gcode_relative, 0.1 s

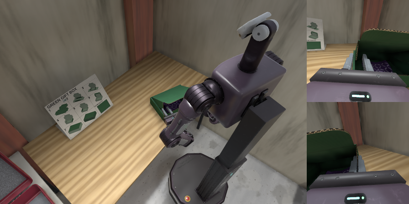R 443 -139 915, 100 -6 1, -6 -100 -7, 2. L 411 132 917, 100 -8 -3, -8 -100 1, 28. Base. Camera -292 684 2073, 54 -34 -77, -52 -85 1

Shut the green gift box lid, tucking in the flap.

T1 G91 G1 X0.0 Y0.0 Z0.0 A0.0 B0.0 C0.0 S3.6
T2 G91 G1 X-5.1 Y0.7 Z0.5 A1.1 B0.0 C-1.3 S28.3
